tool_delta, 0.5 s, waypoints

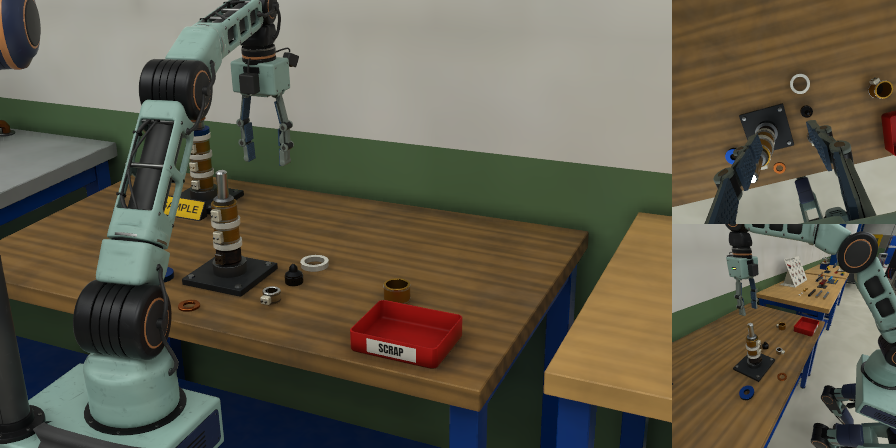R -157 564 1757, 1 100 0, 89 0 -46, 67. Base. Camera 818, -2 38 93, 100 4 0

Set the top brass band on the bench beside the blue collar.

R442432529500499500500 B500500500
